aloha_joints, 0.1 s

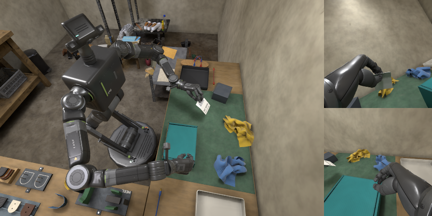R joints 65 54 -66 85 95 -41 28, 580 -212 168, -4 65 -76, 100 7 0, 3, tips 15 38 125, 21 56 125, 4 56 125, -12 57 122, -27 58 109. L joints 40 51 -60 108 137 29 -66, 569 150 183, 72 -42 -55, -59 3 -81, 0, tips 15 -41 123, 23 -51 125, 7 -54 125, -10 -42 56, -22 -42 51. Torso joints 316. Base. Camera 596 -494 981, -24 53 -81, 94 34 -5
[0.702, 0.894, -1.051, 1.887, 2.384, 0.510, -1.144, 0.00, 0.015, -0.041, 0.123, 0.023, -0.051, 0.125, 0.007, -0.054, 0.125, -0.010, -0.042, 0.056, -0.022, -0.042, 0.051, 1.137, 0.944, -1.153, 1.478, 1.665, -0.723, 0.494, 0.03, 0.015, 0.038, 0.125, 0.021, 0.056, 0.125, 0.004, 0.056, 0.125, -0.012, 0.057, 0.122, -0.027, 0.058, 0.109, 0.316, 0.000, 0.000, 0.000]

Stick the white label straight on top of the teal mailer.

[0.722, 0.765, -1.126, 1.927, 2.413, 0.692, -1.277, 0.00, 0.016, -0.048, 0.121, 0.022, -0.045, 0.122, 0.006, -0.052, 0.124, -0.010, -0.043, 0.056, -0.021, -0.041, 0.052, 1.137, 0.944, -1.152, 1.478, 1.666, -0.722, 0.493, 0.03, 0.015, 0.037, 0.125, 0.021, 0.056, 0.125, 0.004, 0.055, 0.125, -0.012, 0.057, 0.122, -0.027, 0.059, 0.109, 0.316, 0.000, 0.000, 0.000]
